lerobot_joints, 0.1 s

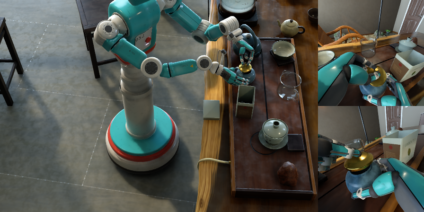R joints 68 -12 -61 56 1 -36 121, 493 174 86, 31 86 -40, 94 -34 0, 63, tips 11 -7 81, 14 69 82, 2 68 83, -9 64 80, -19 65 70. L joints 48 23 -1 103 28 -77 69, 491 183 145, 52 -63 -57, -77 -64 1, 2, tips 10 -21 82, 11 -37 83, 5 -29 44, -6 -27 39, -14 -27 36. Torso joints 229. Camera 1286 -874 1507, -49 39 -78, 66 75 -4
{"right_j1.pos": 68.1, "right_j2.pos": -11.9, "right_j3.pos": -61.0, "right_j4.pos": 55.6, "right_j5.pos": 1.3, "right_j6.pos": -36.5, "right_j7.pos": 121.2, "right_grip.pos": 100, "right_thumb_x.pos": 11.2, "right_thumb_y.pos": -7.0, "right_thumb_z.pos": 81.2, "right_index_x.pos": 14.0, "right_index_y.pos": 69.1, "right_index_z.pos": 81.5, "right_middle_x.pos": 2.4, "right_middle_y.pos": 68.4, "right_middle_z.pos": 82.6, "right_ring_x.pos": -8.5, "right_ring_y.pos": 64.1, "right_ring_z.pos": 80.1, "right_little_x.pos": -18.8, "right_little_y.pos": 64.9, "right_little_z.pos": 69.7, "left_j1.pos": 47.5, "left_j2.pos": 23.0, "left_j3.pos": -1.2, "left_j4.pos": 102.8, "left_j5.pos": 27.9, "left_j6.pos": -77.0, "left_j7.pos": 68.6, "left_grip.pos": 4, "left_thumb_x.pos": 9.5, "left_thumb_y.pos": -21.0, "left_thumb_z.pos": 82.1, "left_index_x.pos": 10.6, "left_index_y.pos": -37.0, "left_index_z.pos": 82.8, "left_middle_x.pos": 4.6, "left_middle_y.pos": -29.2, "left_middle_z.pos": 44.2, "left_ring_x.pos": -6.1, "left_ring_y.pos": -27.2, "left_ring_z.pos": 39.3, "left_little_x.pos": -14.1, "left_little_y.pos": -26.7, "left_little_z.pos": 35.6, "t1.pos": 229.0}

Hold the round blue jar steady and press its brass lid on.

{"right_j1.pos": 68.1, "right_j2.pos": -12.0, "right_j3.pos": -61.0, "right_j4.pos": 55.5, "right_j5.pos": 1.3, "right_j6.pos": -36.5, "right_j7.pos": 121.2, "right_grip.pos": 81, "right_thumb_x.pos": 9.1, "right_thumb_y.pos": 13.4, "right_thumb_z.pos": 82.1, "right_index_x.pos": 13.1, "right_index_y.pos": 57.3, "right_index_z.pos": 83.4, "right_middle_x.pos": 3.3, "right_middle_y.pos": 57.5, "right_middle_z.pos": 82.8, "right_ring_x.pos": -8.3, "right_ring_y.pos": 61.2, "right_ring_z.pos": 80.2, "right_little_x.pos": -18.8, "right_little_y.pos": 65.0, "right_little_z.pos": 70.0, "left_j1.pos": 47.5, "left_j2.pos": 23.0, "left_j3.pos": -1.2, "left_j4.pos": 102.7, "left_j5.pos": 27.9, "left_j6.pos": -77.0, "left_j7.pos": 68.6, "left_grip.pos": 0, "left_thumb_x.pos": 10.3, "left_thumb_y.pos": -29.1, "left_thumb_z.pos": 79.9, "left_index_x.pos": 11.6, "left_index_y.pos": -29.4, "left_index_z.pos": 80.4, "left_middle_x.pos": 4.5, "left_middle_y.pos": -29.1, "left_middle_z.pos": 44.5, "left_ring_x.pos": -6.1, "left_ring_y.pos": -27.2, "left_ring_z.pos": 39.2, "left_little_x.pos": -13.9, "left_little_y.pos": -26.7, "left_little_z.pos": 35.5, "t1.pos": 229.0}
